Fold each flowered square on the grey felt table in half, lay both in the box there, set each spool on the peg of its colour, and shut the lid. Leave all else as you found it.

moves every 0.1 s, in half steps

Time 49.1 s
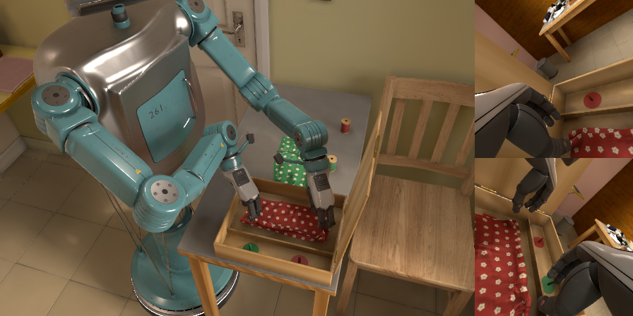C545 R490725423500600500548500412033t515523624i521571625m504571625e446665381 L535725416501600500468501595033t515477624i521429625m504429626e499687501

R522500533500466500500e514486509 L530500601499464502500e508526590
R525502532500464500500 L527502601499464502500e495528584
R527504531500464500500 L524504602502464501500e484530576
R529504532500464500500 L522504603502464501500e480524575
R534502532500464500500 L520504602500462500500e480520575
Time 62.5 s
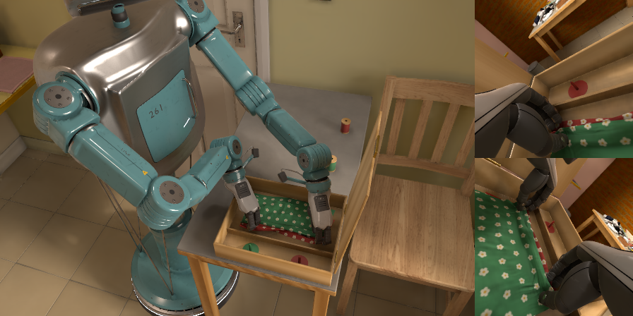C545 R489742426500600500537500407018t515530625i521563625m504563625e445674389 L535742411500600500479500598018t515470624i521437625m504437625e496686496

R498486495 L500488496
R496478485 L495480487
R493470477 L491470478e510486489
R493458477 L491458476e517480493
R492446479t500498500i500502501m500502500 L496446485t500503500i500497500m500497500
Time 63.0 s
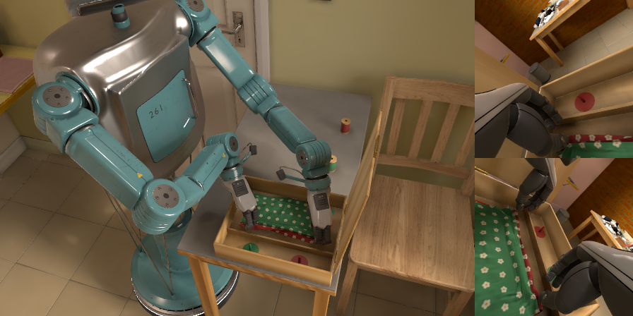C545 R488734421500600500537500407018t515530625i521563625m504563625e444670384 L533734406500600500479500598018t515470624i521437625m504437625e498683494

R486440478500492500500t500492500i500508501m500508500e494464462 L500444509500494500500t500509500i500491500m500491500
R475442468500484500500t500489500i500510500m500511500e491444449 L505448531500486500500t500514500i500486500m500486500
R460456450500476500500e471434431 L510466558500478500500t500513500i500487500m500487500
R448470433499468502500e444438418 L514482578500470500500
R440476425499464502500i500502500e417446414 L515494589500464500500i500497500e502530580
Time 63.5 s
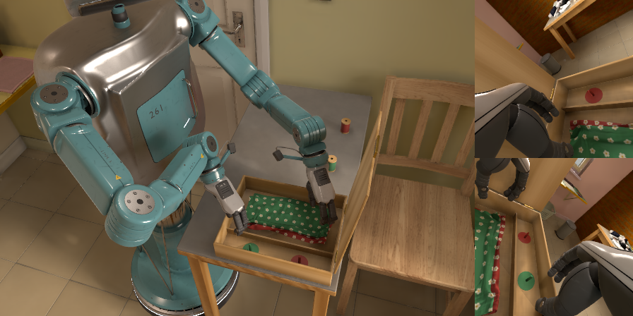C545 R478722409500600500556500417039t515520625i521574625m504574626e437657368 L536725420500600500461500592049t515485624i521421625m504421625e500688506

R439478422500462500500 L516496592500462500500e499524581
R439480422502462501500e372456424 L516496592502464501500
R439480422501462503500e357458437 L514498591502464501500
R440480425500464500500e350454453 L516498592500462500500
R444480431500466500500 L518498593500462500500
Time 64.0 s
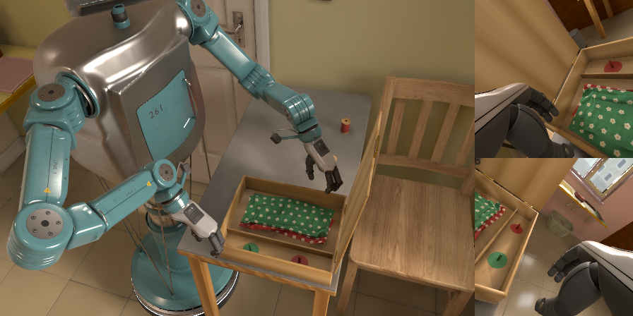C545 R462716389500600500580500441040t515519625i521574625m504575626e403644350 L540724444500600500432501574050t515485624i521421625m504421625e498694526

R459486447500474500500 L521500592502464501500
R474492466500484500500 L526502590502464501500
R489496481 L531506588500462500500
R496498494500498500500 L534508587500464500500
L534506583502464501500
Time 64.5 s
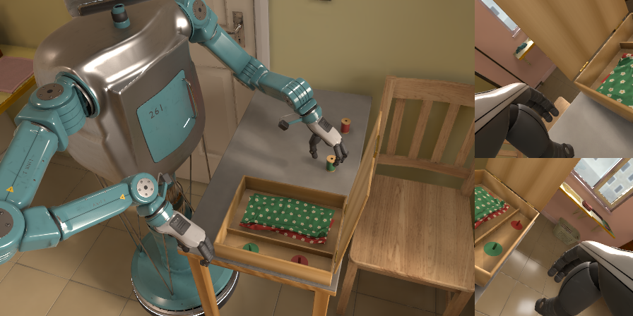C545 R457714383500600500586500450040t515519625i521574625m504575626e384640349 L548725468500600499412500547050t515485624i521421625m504421625e493696541

L532506577502466501500
L524506558501476498500
L515504538501484498500
L509502518
hold
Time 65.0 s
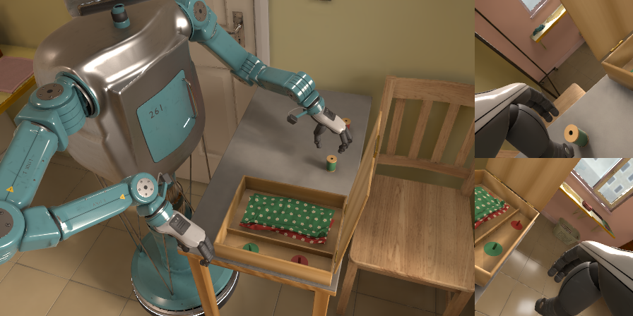C545 R457714383500600500586500450040t515519625i521574625m504575626e384640349 L552725479500600500405501532050t515485624i521421625m504421625e491696547

L500500500
hold
L500502500
L503512499
L506524496
L507540494
